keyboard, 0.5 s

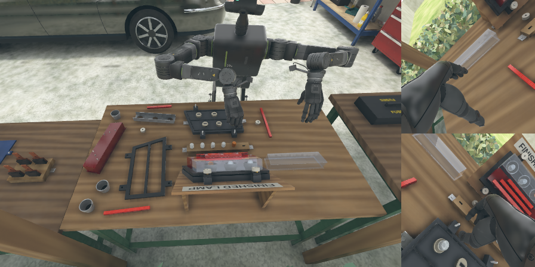R 161 693 632, 1 100 1, 30 0 -95, 15, tips 15 26 124, 15 68 126, 7 43 74, -10 40 66, -22 39 60. L 472 646 663, 0 100 0, 11 0 99, 96, tips 15 12 123, 21 -106 124, 4 -106 125, -13 -107 122, -28 -104 102. Base. Camera 783, 0 77 63, 100 1 0

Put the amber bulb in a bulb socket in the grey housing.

R> a5 f17 s73
